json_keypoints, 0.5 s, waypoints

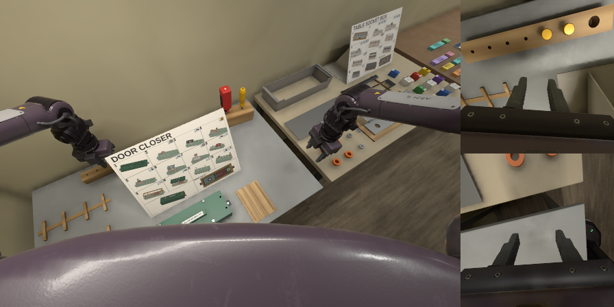R 495 -340 122, 0 0 -100, -93 -37 0, 58. L 446 472 122, -3 0 -100, 21 -98 0, 33. Base. Head 0 60. Camera 123 1 768, 50 0 -87, 0 -100 0
{"right": {"points": [495.6, -339.6, 241.9, 531.4, -325.4, 121.8, 458.9, -353.9, 122.1]}, "left": {"points": [449.7, 472.7, 242.2, 451.4, 446.3, 122.2, 440.0, 498.0, 122.3]}, "base": [0.0, 0.0, 0.000], "head": [0.000, 1.049]}

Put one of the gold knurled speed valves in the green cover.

{"right": {"points": [495.6, -339.9, 241.7, 531.4, -325.7, 121.6, 458.9, -354.2, 121.8]}, "left": {"points": [538.0, 441.6, 221.6, 546.0, 416.4, 101.6, 528.8, 466.3, 101.6]}, "base": [0.1, 0.0, 0.000], "head": [0.000, 1.047]}
